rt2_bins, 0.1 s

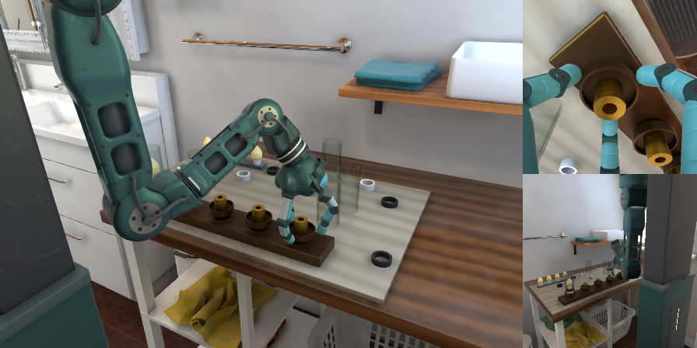R 351 -167 67, 0 0 -100, -44 90 0, 61, tips 0 -40 152, 33 19 152, -33 19 152. Base. Camera -256 -492 528, 74 51 -44, 55 -84 -4

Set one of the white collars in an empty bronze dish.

0 128 128 128 128 128 128 136 128 128 128 128 128 128 128 128 128 128 128 128
